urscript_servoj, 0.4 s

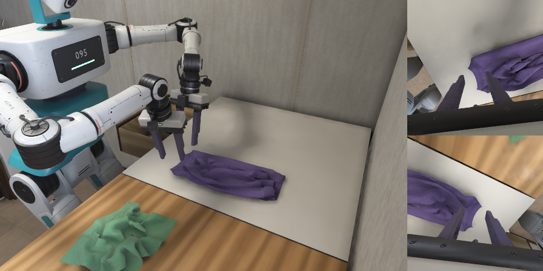R joints 78 23 -80 100 -98 83 156, 439 -1 872, 3 24 -97, -99 -15 -7, 54. L joints 93 41 -99 107 -85 70 143, 440 105 870, 1 -24 -97, 98 -20 6, 54. Torso joints 325. Base. Camera 841 -700 1417, -33 79 -51, 92 38 -1
servoj([1.3601, 0.4070, -1.4007, 1.7459, -1.7133, 1.4468, 2.7251]) # right
rq_move(148) # right
servoj([1.6262, 0.7161, -1.7310, 1.8685, -1.4754, 1.2137, 2.4917]) # left
rq_move(147) # left
set_torso([0.325])
set_base([0.000, 0.000, 0.0000])

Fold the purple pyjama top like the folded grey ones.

servoj([1.3317, 0.4071, -1.4190, 1.7388, -1.7430, 1.4209, 2.7172]) # right
servoj([1.5920, 0.7109, -1.7489, 1.8657, -1.5124, 1.1823, 2.4950]) # left
